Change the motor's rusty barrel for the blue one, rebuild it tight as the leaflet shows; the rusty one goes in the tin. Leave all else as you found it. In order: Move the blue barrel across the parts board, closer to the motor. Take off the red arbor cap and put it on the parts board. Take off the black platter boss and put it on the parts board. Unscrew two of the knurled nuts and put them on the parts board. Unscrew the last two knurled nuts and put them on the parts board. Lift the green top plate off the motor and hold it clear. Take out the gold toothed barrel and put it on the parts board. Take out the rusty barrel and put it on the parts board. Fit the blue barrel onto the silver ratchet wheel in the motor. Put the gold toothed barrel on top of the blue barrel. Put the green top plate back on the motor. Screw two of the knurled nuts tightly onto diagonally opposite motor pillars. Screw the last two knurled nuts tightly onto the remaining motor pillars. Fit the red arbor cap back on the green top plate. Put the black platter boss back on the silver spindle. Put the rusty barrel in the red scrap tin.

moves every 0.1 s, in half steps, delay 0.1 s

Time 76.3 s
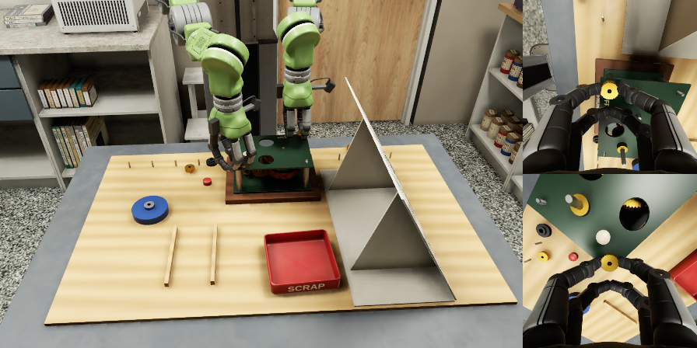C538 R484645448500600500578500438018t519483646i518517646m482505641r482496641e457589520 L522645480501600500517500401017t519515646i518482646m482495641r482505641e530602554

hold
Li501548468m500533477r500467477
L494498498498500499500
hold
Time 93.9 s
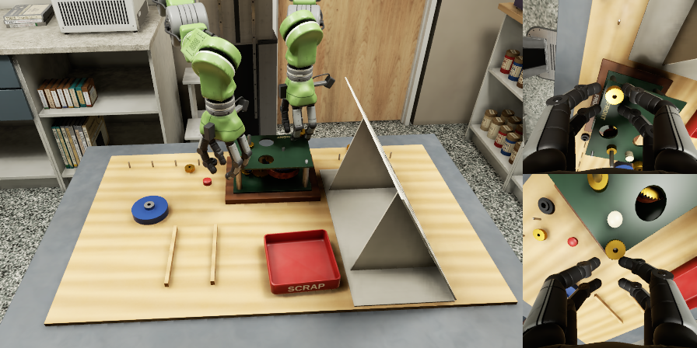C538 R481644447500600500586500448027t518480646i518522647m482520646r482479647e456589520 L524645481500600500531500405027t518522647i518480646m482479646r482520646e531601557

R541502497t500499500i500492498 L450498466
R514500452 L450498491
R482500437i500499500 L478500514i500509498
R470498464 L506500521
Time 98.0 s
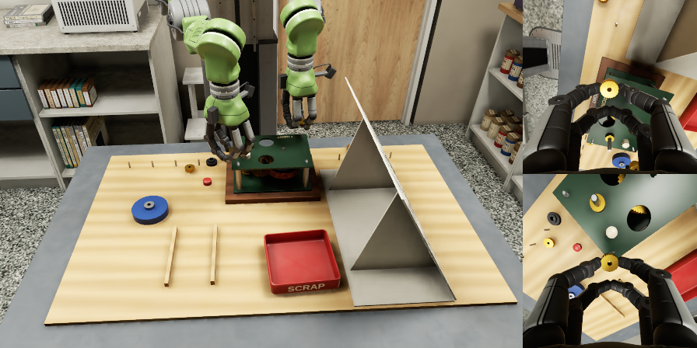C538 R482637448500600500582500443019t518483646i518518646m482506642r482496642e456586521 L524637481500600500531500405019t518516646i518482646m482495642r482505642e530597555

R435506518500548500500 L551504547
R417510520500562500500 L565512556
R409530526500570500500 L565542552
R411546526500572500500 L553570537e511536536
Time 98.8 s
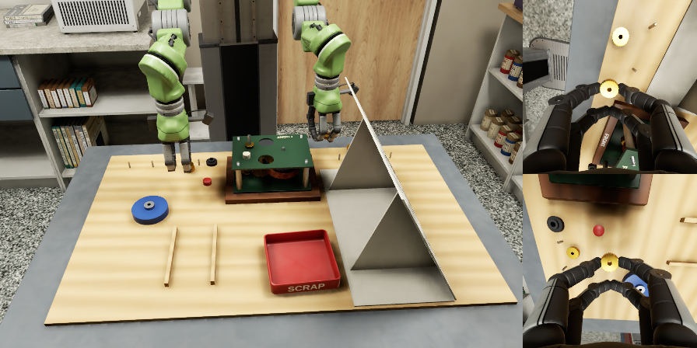C538 R450653456500600501507501400019t518483646i518518646m482506642r482496642e442596532 L541659495500600501531501405019t518516646i518482646m482495642r482505642e535606571

R463560515498532499500 L499544504
R482552509 L499526502
R494536504499500502500 L499512502
R499522502
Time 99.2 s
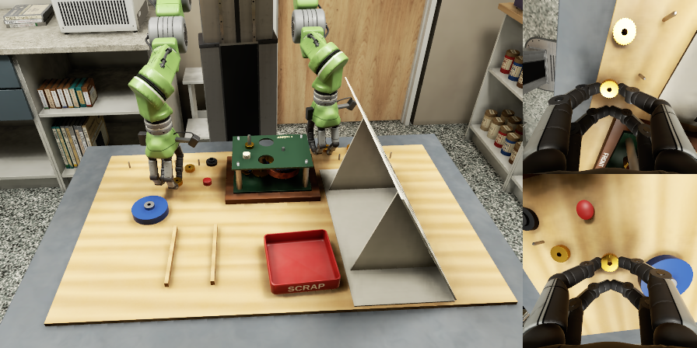C538 R443666459501600500488500401019t518483646i518518646m482506642r482496642e439601536 L541668495500600501531501405019t518516646i518482646m482495642r482505642e535609572

R502510501
hold
hold
hold
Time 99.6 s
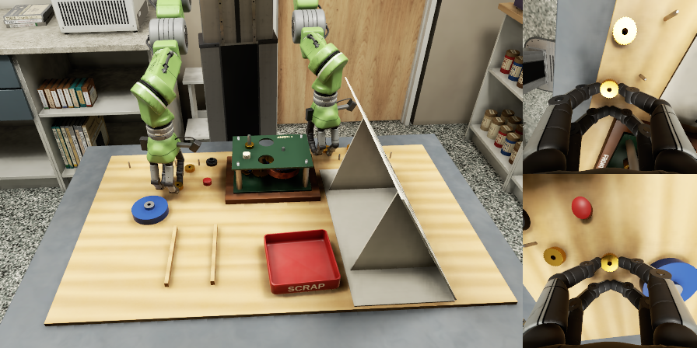C538 R443668458500600500488500401019t518483646i518518646m482506642r482496642e439602536 L541668495500600501531501405019t518516646i518482646m482495642r482505642e535609572

hold
R499498502
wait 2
Rt500512495i500483494m500490495r500510495 Lt500488495i500519493m500510495r500490495
Rt500499500i500499500m500499500r500501500 Lt500501500i500501500m500501500r500499500
Ri500501500m500501500r500499500 Li500499500m500499500r500501500
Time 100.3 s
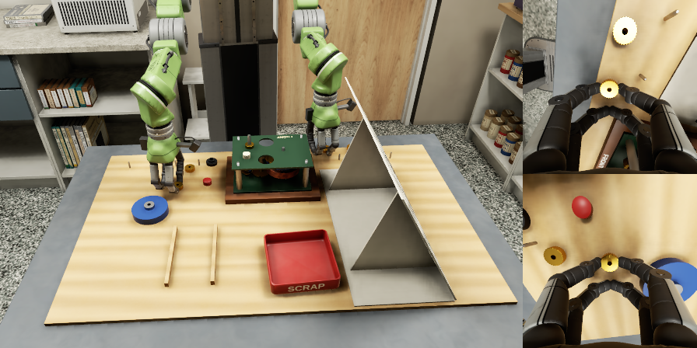C538 R443668459500600500488500401019t518483646i518518646m482506642r482496642e439602536 L541668495500600501531501405019t518516646i518481647m482494642r482505642e535609572

Rt500499500i500501500m500501500r500499500 Lt500501500i500498500m500499500r500501500
Rt500499500i500502500m500502500r500498500 Lt500501500i500498500m500498500r500502500
Rt500498500i500502500m500502500r500498500 Lt500502500i500498500m500498500r500502500
Rt500492500i500508500m500512502r500487502 Lt500508500i500492500m500487502r500513502
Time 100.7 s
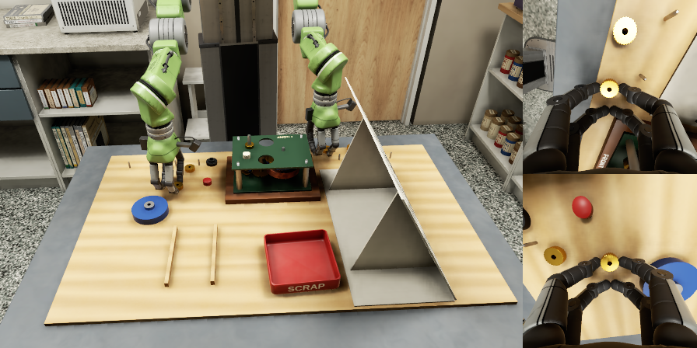C538 R443668459500600500488500401024t518480647i518520646m482508643r482493643e439602536 L541668495500600501531501405024t518519647i518479647m482492643r482507643e535609572

Rt500493500i500507500m500514503r500484503 Li500491500m500485503r500515503
Rt500496500i500504500m500513503r500485503 Lt500505500i500494500m500486503r500514503
Rm500509502r500491502 Lt500501500i500499500r500509502
Rr500495501 Li500502500m500495501r500505501
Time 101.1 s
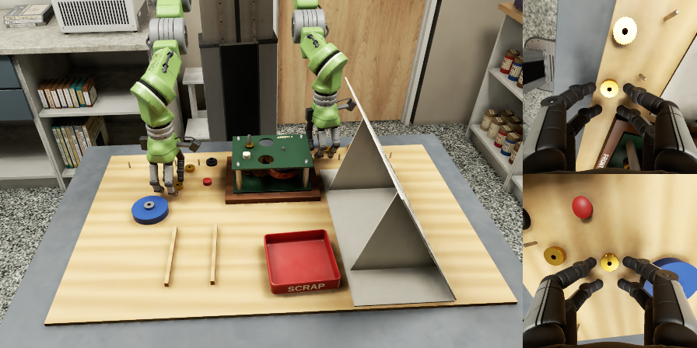C538 R443668459500600500488500401038t518473647i518527647m482521645r482479645e439602536 L541668495500600501531501405039t518526647i518471647m482479646r482520646e535609572

hold
R499492502 L500492500r500502500
R499482502 L500482500
R505466504 L501464503
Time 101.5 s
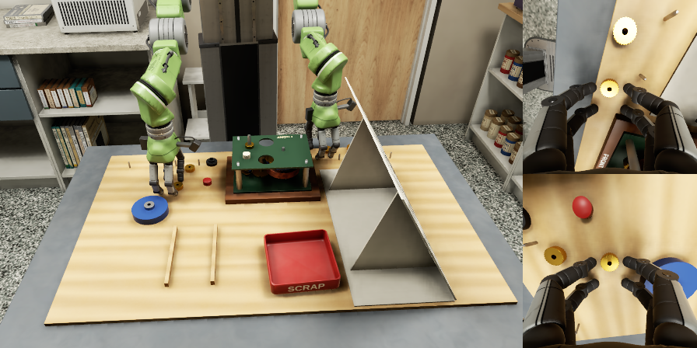C538 R443668459500600500488500401037t518474647i518527647m482525646r482475646e439602536 L541668495500600501531501405037t518526647i518473647m482475646r482525646e535609572

R512448508500498500500 L501446504e500494494
R526434515500492500500 L497426501
R545424524500486500500 L496410499
R554422527502484501500 L484402492500502500500
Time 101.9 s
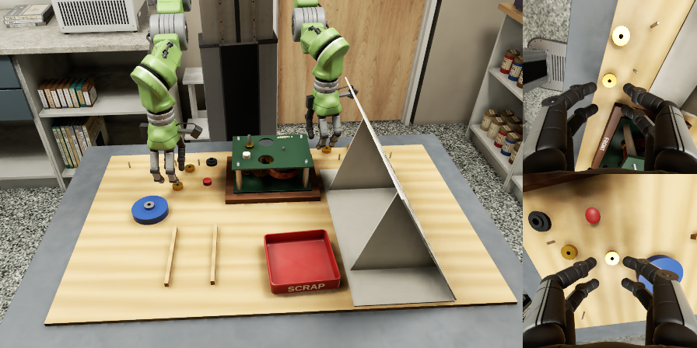C538 R446657460500600500491500400037t518474647i518527647m482525646r482475646e439599537 L541657495500600500531500405037t518526647i518473647m482474646r482526646e535607571

R556424528503484499500 L464406481500506500500
R548436525503486499500 L445428464502512501500
R538448519503488499500 L430458446502516501500
R523466512502492501500 L421482435500518500500
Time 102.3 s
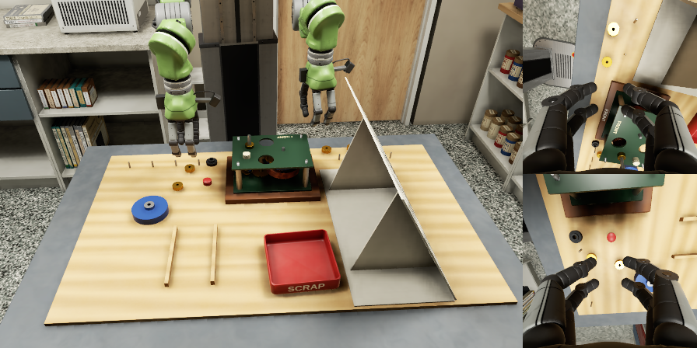C538 R457642465500600499502499400037t518474647i518527647m482525646r482475646e443593540 L534638491500600500526500404037t518526647i518473647m482474646r482526646e534597565

R511486506 L420494430500518500500
L422498433499518502500
R499498504501500498500 L426500439497516501500
L437500449497514501500
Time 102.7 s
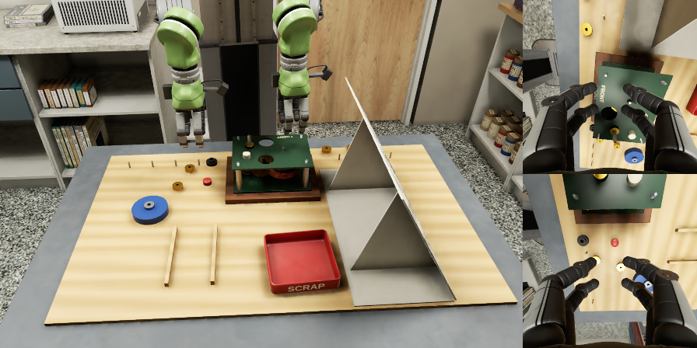C538 R460638467499600500505500400037t518474647i518527647m482525646r482475646e444591541 L519636478501600501515501401037t518526647i518473647m482474646r482526646e528592550

R501498504 L450498460497512501500
L467498474
hold
L498500499497502501500
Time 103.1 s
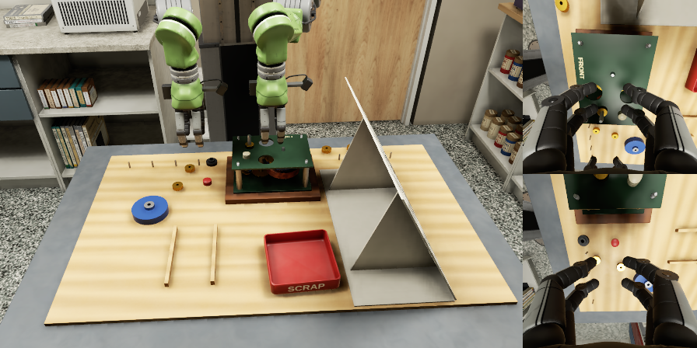C538 R460638467500600500505500400037t518474647i518527647m482525646r482475646e444591541 L506636467501600501505501400037t518526647i518473647m482474646r482526646e523589540

hold
hold
hold
hold
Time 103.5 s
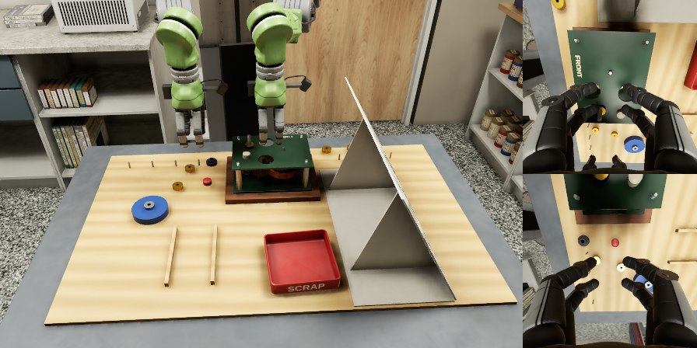C538 R460638467500600500505500400037t518474647i518527647m482525646r482475646e444591541 L506636466500600500505500400037t518526647i518473647m482474646r482526646e523589540

Lm500499500r500501500
Lt500512502i500489502m500488502r500512502
Lt500538501i500463501m500462501r500537501
Lt500560490i500439490m500439491r500561491
Lt500559479i500437480m500437480r500563480
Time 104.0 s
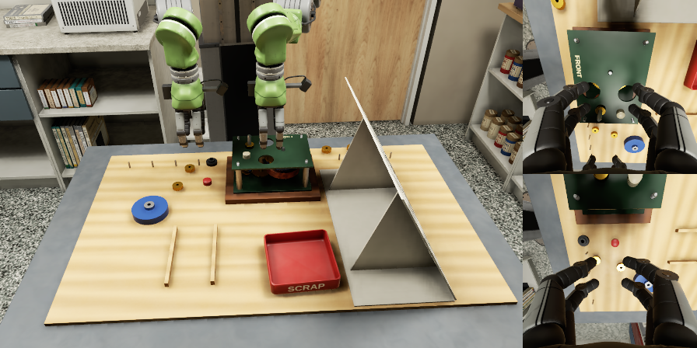C538 R460638467500600500505500400037t518474647i518527647m482525646r482475646e444591541 L506636466500600500505500400082t518550649i518452650m482452650r482548649e523589540

Lt500539480i500456480m500457480r500544480
Lt500516489
Lt500510492i500493494
Lt500507493
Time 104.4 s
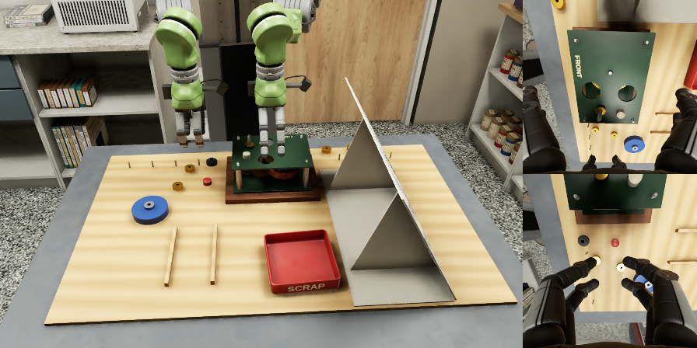C538 R460638467500600500505500400037t518474647i518527647m482525646r482475646e444591541 L506636466500600500505500400126t518597632i518398629m482399630r482602630e523589540

Lt500502497m500499499
L501500503t500499500i500501500m500502501r500498501
L501522503t500493506i500508505m500508505r500492505
L502548501t500488511i500513509m500513509r500487508
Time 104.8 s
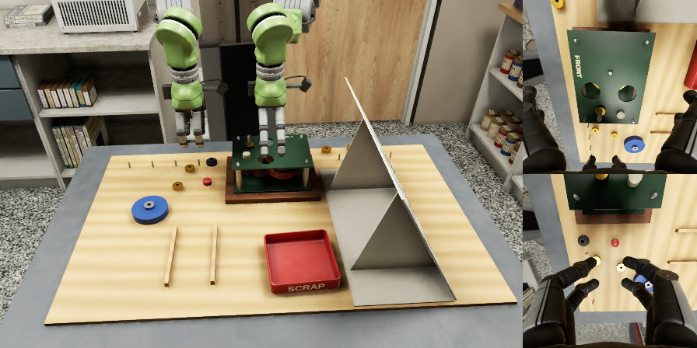C538 R460638467500600500505500400037t518474647i518527647m482525646r482475646e444591541 L506637466500600500505500400126t518600628i518400630m482400630r482601630e523589540

L502560501t500488510i500513508m500513508r500488507
L501556503t500497502i500503502m500503502r500498501
L501542503t500484508i500523510m500523510r500478510
L501528504t500499500i500502501m500502501r500497501
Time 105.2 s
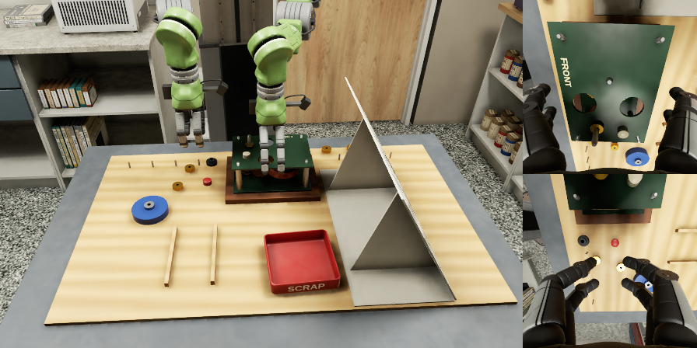C538 R460638467500600500505500400037t518474647i518527647m482525646r482475646e444591541 L506649466500600501504501400126t518589637i518411637m482411637r482590636e523595541

L501512504t500487506i500521508m500521508r500479508
L499504502t500504498i500493497m500493497r500506498
Lt500503499r500506498
Li500490496m500490496r500509497
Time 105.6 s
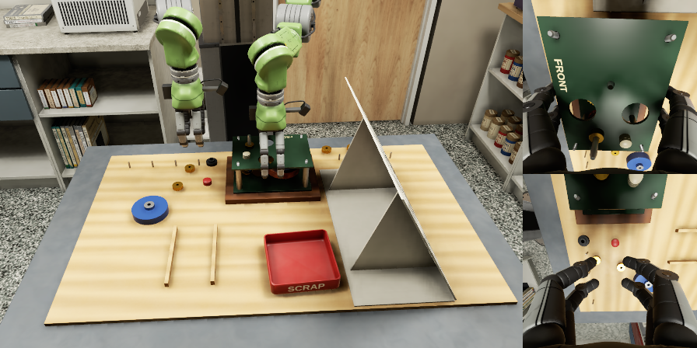C538 R460638467500600500505500400037t518474647i518527647m482525646r482475646e444591541 L506651466500600500505500400126t518582641i518420642m482420642r482580642e523596541

Lr500504498
L501498503i500499499m500499499
hold
hold
hold
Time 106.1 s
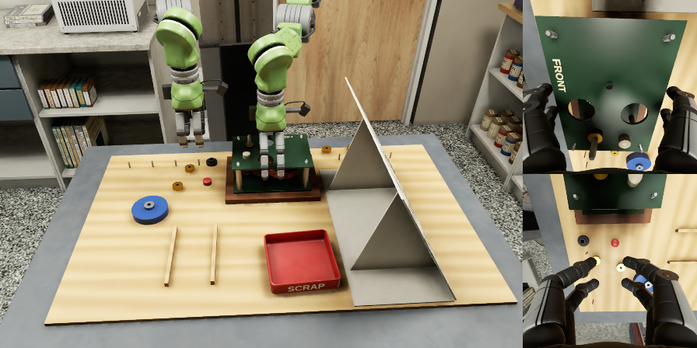C538 R460638467500600500505500400037t518474647i518527647m482525646r482475646e444591541 L506652466500600500505500400126t518586639i518414639m482414639r482586639e523596541

hold
Rt500499501i500501501m500502501r500498501
Rt500489503i500510503m500512503r500488503
Rt500473504i500527504m500528504r500472504
Rt500460501i500540501m500540501r500460501
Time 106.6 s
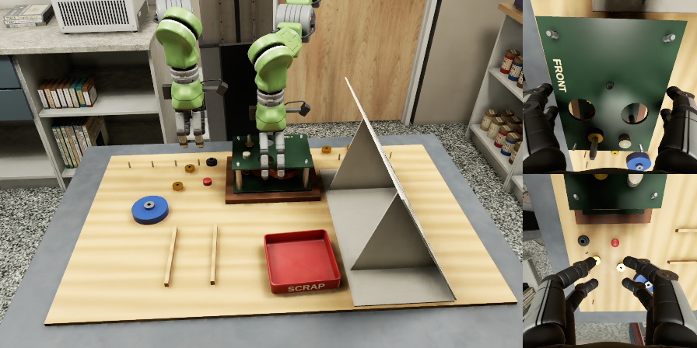C538 R460638467500600500505500400042t518471648i518529648m482528647r482472647e444591541 L506651466500600500505500400126t518586639i518414639m482414639r482586639e523596541

Rt500463497i500537497m500537497r500463497
Rr500476496
Ri500511497m500511497
hold
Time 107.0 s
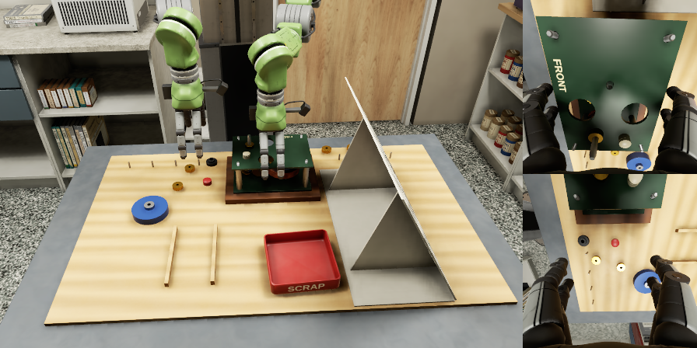C538 R460638467500600500505500400126t518428648i518570648m482570648r482430648e444591541 L506651466500600500505500400126t518586639i518414639m482414639r482586639e523596541

Rt500500499
Rt500505500i500496500m500496500r500504500 Lt500496503i500503502m500503502r500495503
Ri500490500m500490500r500510500 Lt500490507i500509506m500509506r500490507
Rt500505500m500496500r500506500 Lt500488507i500510507m500511507r500488507
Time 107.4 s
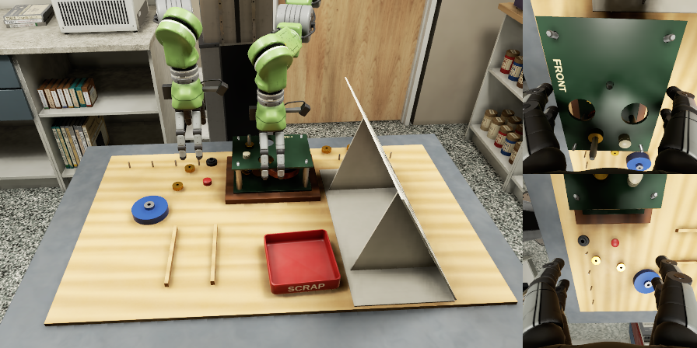C538 R460638467500600500505500400126t518426647i518574647m482574647r482426647e444591541 L506651466500600500505500400126t518586639i518414639m482414639r482586639e523596541

Rt500503499i500497499m500496499r500503499 Lt500489504i500511506m500511506r500488505
Rt500503499i500498499m500498499r500502499 Lt500495501i500505502m500505502r500492503
Rt500503500m500497500 Lt500483504i500532508m500532508r500467508
Ri500497501m500497501r500503501 Lt500465506i500559506m500559506r500441505
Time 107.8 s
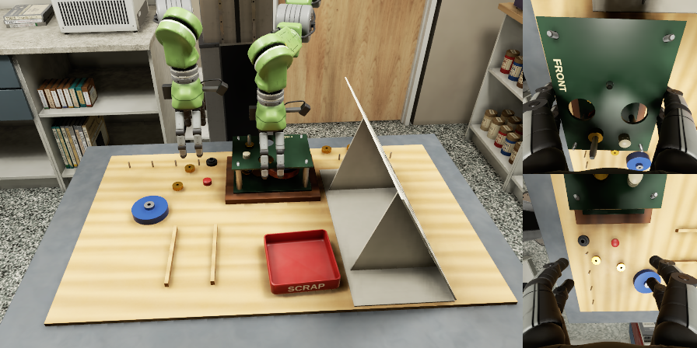C538 R460638467500600500505500400116t518433646i518565647m482565647r482435647e444591541 L506651466500600500504500400126t518576645i518420643m482420643r482578644e523596541

Rt500512503i500481503m500481503r500519503 Lt500455505i500573501m500573501r500426500
Rt500501500i500499500m500499500r500501500 L501496503r500428499
Rt500499499i500504499m500503499r500496499 L501486503i500570500
Rr500490498 L501476503
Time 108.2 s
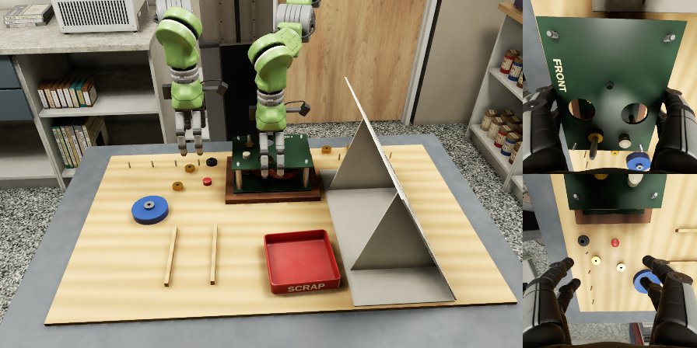C538 R460638467500600500505500400097t518441648i518554649m482554649r482446649e444591541 L506651466500600500505500400126t518574645i518424644m482424644r482574645e523596541

Rm500505499 L499466502
L499464502
L501468503
L501464503
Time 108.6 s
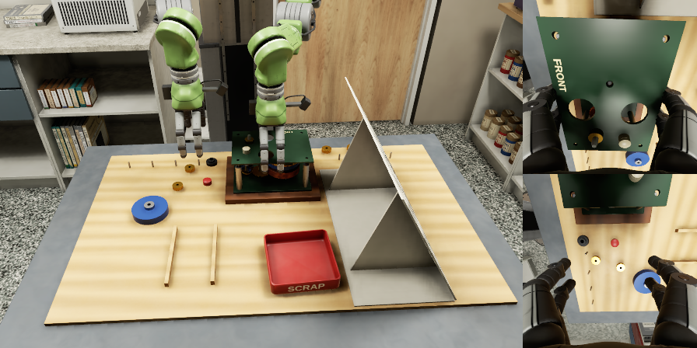C538 R460638467500600500505500400112t518436646i518564647m482563647r482436647e444591541 L506647466500600500505500400126t518574645i518424644m482424644r482573645e523595541

L501462503
L504462508
L513462524
L526468543
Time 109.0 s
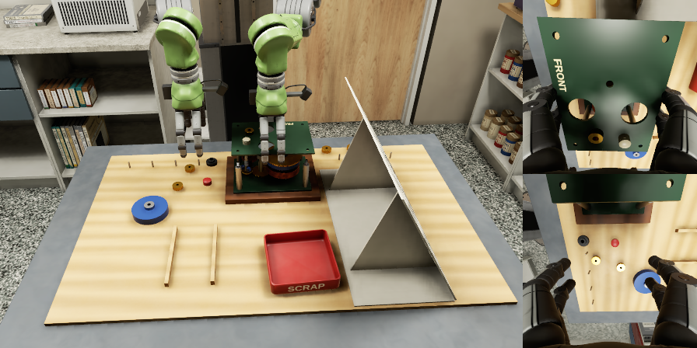C538 R460638467500600500505500400112t518436646i518564647m482563647r482436647e444591541 L507641466500600500504500400126t518574645i518424644m482424644r482573645e523592541

L540482562
L548494576
L549502578t500454505i500569501m500569501r500431500
L552506575504500499500
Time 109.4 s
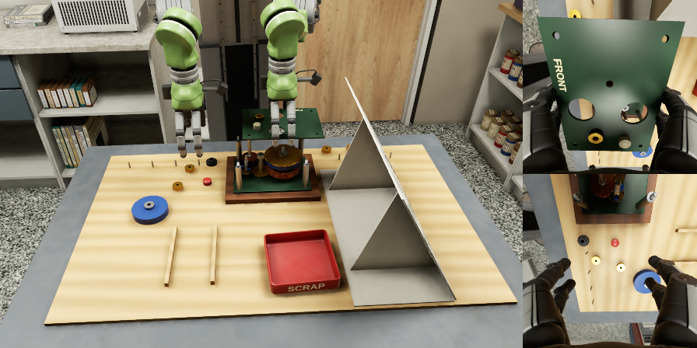C538 R460638467500600500505500400112t518436646i518564647m482563647r482436647e444591541 L514637478500600499504499400126t518574645i518424644m482424644r482573645e527594553

L554512571508500501500
L556518566511500499500
L558522564513500500500
L564524560513498500500
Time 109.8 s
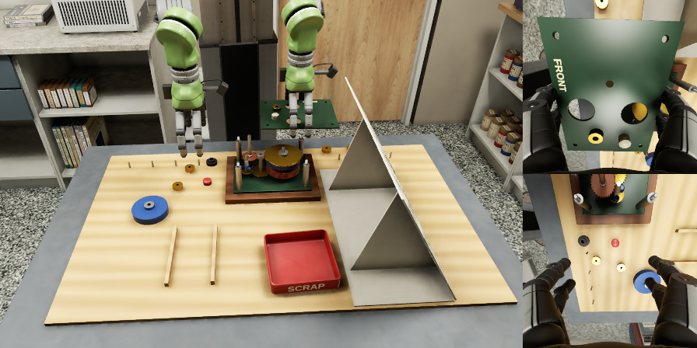C538 R460638467500600500505500400112t518436646i518564647m482563647r482436647e444591541 L525640493500600503504503400126t518574645i518424644m482424644r482573645e532597566

L569526551511496499500e515502530
R511494504 L573528540507496498500e514506522
R542488502 L576530530504496499500
R572482499e530492481 L580532525504494499500e507508504
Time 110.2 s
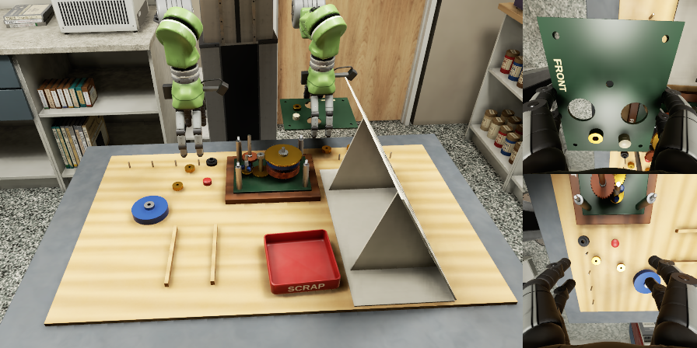C538 R461637467500600500505500400112t518436646i518564647m482563647r482436647e444590541 L540647503499600509506509401126t518574645i518424644m482424644r482573645e535598573

R593480500 L581526523503492499500
R603484501 L583522524501490498500
R609488503 L584516527499488497500
R608494505 L581510528495486496500
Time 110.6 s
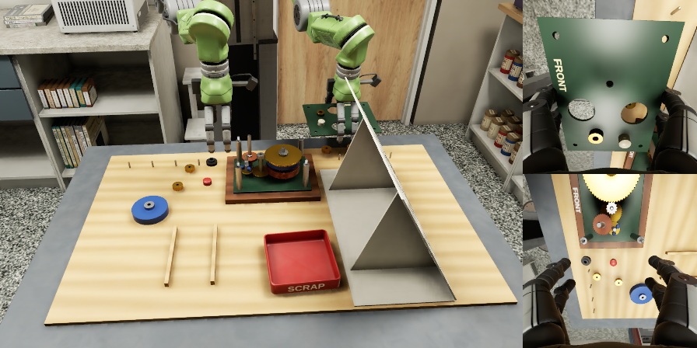C538 R479634466500600500505500400112t518436646i518564647m482564647r482436647e452587537 L557654508498599512512512401126t518574645i518424644m482424644r482573645e538601575

R606496505 L581506530495484496500
R602498505 L581504530493482496500
R596500503 L583500530491478495500
R579510504 L579498527489478496500
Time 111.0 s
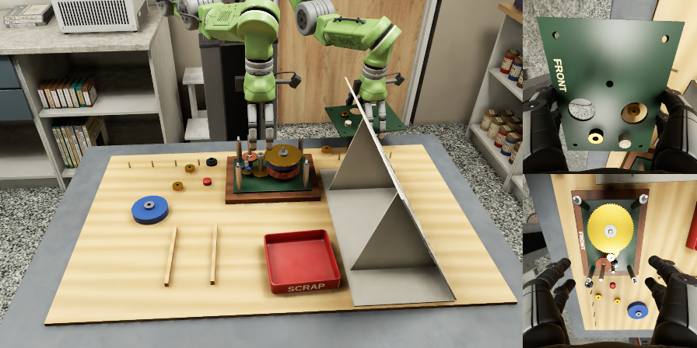C538 R503634467499600501505501400112t518436646i518564647m482564647r482436647e463582532 L575657514499600508523508403126t518574645i518424644m482424644r482573645e541604577

R546528503 L572496525489478496500
R514536503 L552494520491484497500
R497522503 L523492512
L502492505499498497500
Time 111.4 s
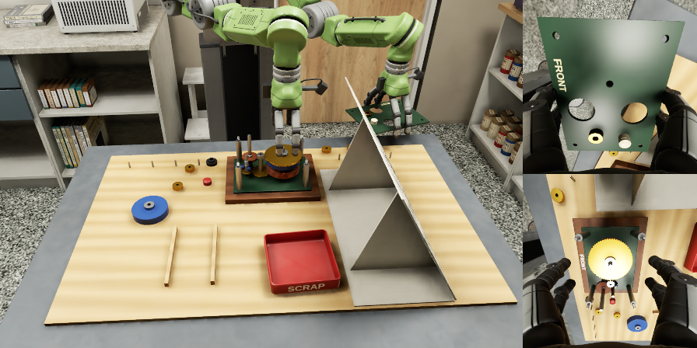C538 R515639467499600501505501400112t518436646i518564647m482564647r482436647e470582530 L591658519499600500538501407126t518574645i518424644m482424644r482573645e543606579

hold
L497494501
R499498502
Lt500453505i500568501r500432500
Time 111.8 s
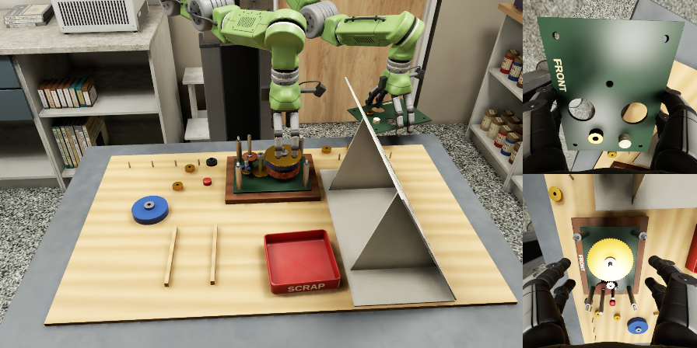C538 R514640467500600500505500400112t518436646i518564647m482564647r482436647e469583530 L591658519500600500538500408126t518574645i518424644m482424644r482573645e543606579

hold
hold
hold
hold
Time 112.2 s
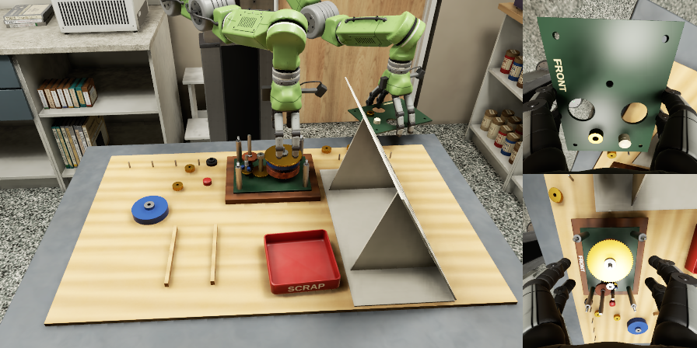C538 R515640467500600500505500400112t518436646i518564647m482564647r482436647e469583530 L592658519500600500538500408126t518574645i518424644m482424644r482573645e543606579

R495498502 L495492502
R494498504 L495492502
hold
hold
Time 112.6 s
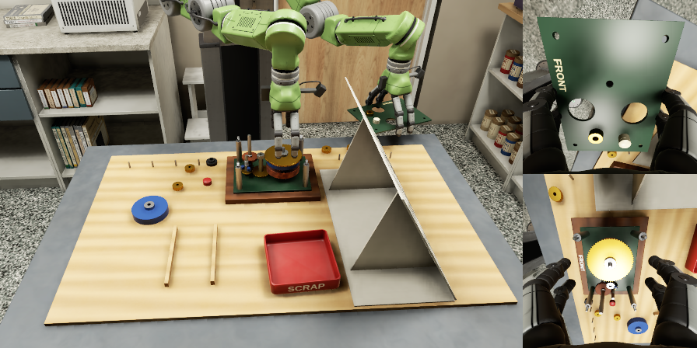C538 R514640467500600500505500400112t518436646i518564647m482564647r482436647e469583530 L591657519500600500538500408126t518574645i518424644m482424644r482573645e543606579

hold
R496520501t500505500i500496500m500496500r500504500
R493542502i500495500r500505500
R493550502t500502500i500499500m500499500r500501500
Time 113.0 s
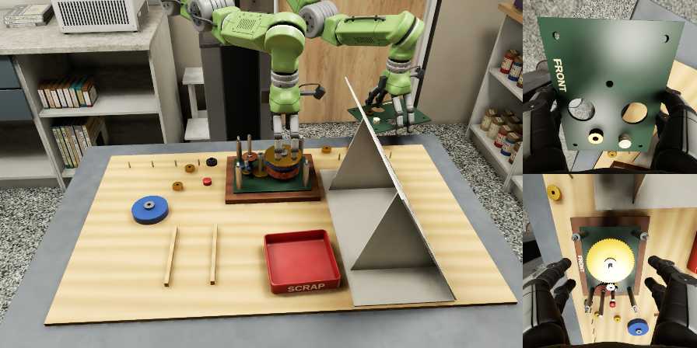C538 R514643467500600500505500400108t518438646i518562647m482562647r482438647e469584530 L591657519500600500538500408126t518574645i518424644m482424644r482573645e543606579

R497542501t500512502i500483502m500483502r500517502
R497532501t500499500i500499500m500499500r500501500
R497522503t500507501i500486501m500487501r500514501
R497510503t500495499i500507499m500507499r500493499
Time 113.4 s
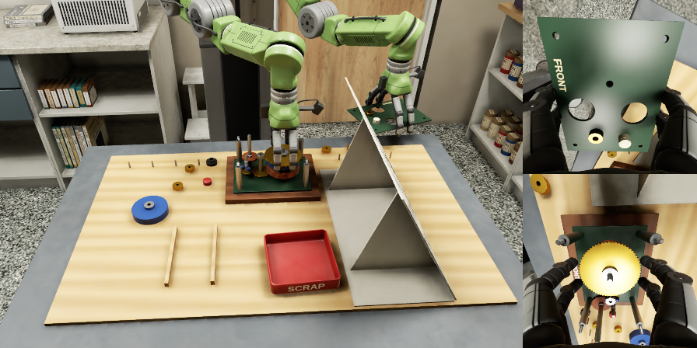C538 R514651467500600500505500400094t518444647i518553648m482554648r482447648e469588530 L591657519500600500538500408126t518574645i518424644m482424644r482573645e543606579

Rm500505499 Lt500452504r500433500
Rt500496499r500492499
hold
hold
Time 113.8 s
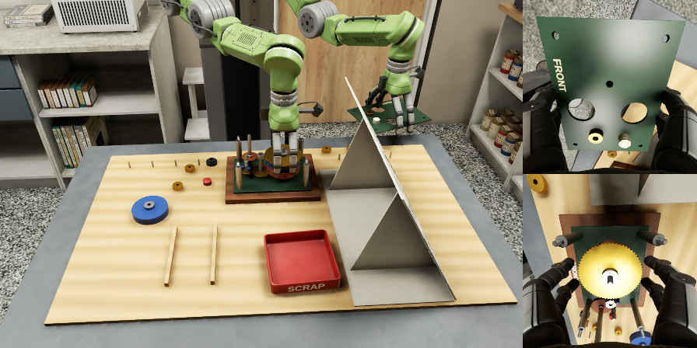C538 R514652467500600500505500400102t518441647i518559647m482558647r482442647e469588530 L591657519500600500538500408126t518574645i518424644m482424644r482573645e543606579

R497498503t500508500i500498500m500497500r500503500
Rt500514500i500492500m500491500r500509500
Ri500489500m500489500r500511500
Ri500490500m500489500r500511500
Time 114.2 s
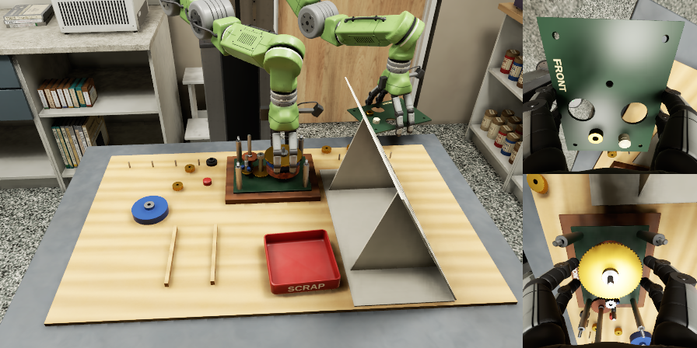C538 R514652467500600500505500400093t518448647i518557647m482555647r482444647e469588530 L591657519500600500538500408126t518574645i518424644m482424644r482573645e543606579

Rt500492500i500489500m500489500r500511500
Rt500495500i500497500m500497500r500503500
Rt500515500i500473497m500473497r500527497
Rt500536495i500450486m500450486r500550486
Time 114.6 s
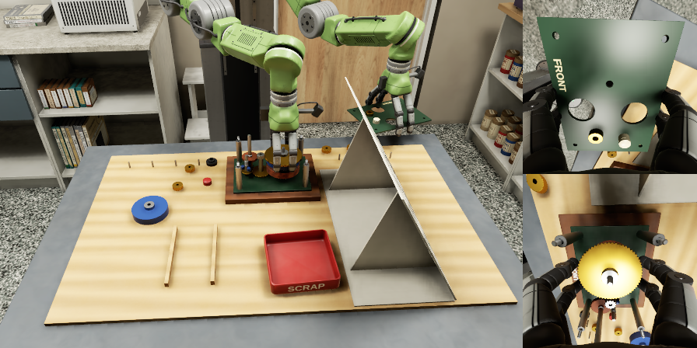C538 R514652467500600500505500400085t518448647i518548647m482548647r482453647e469588530 L591658519500600500538500408126t518574645i518424644m482424644r482573645e543606579

Rt500542490i500439477m500440476r500561476 L497492503
Ri500441477m500445477r500555477 L497492503
R501486504m500446478r500553478
R501476503r500552479
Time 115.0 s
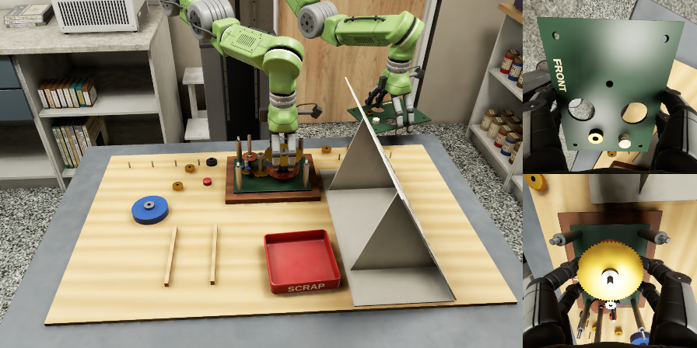C538 R513653467500600500505500400074t519455647i518544646m482541646r482460646e468589530 L591657519500600500538500408126t518574645i518424644m482424644r482573645e543606579

R501466503
R501460503
R501456503
R501444503
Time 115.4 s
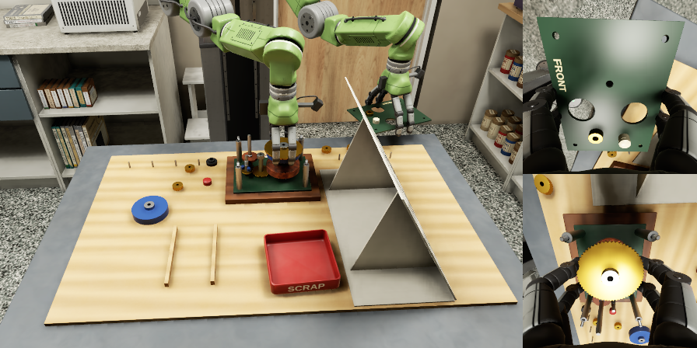C538 R513648467500600500505500400074t519455646i518544646m482541646r482461646e468587531 L591657519500600500538500408126t518574645i518424644m482424644r482573645e543606579

R496434501 Lt500451504r500434500
R478428490
R451434477
R426458462
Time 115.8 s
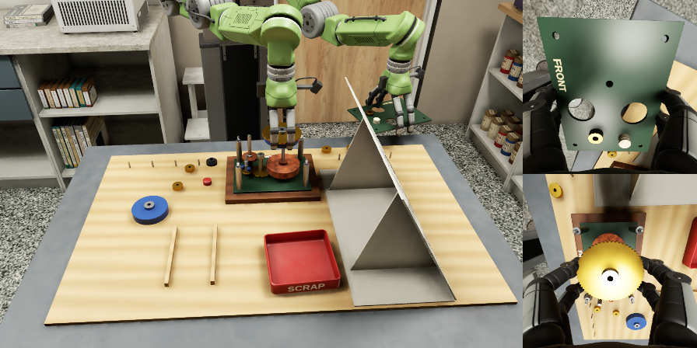C538 R511635465500600500506500400074t519455646i518544646m482541646r482460646e468581530 L591657519500600500538500408126t518574645i518424644m482424644r482573645e543606579

R408486454
R400498451
R401496449
R402496452
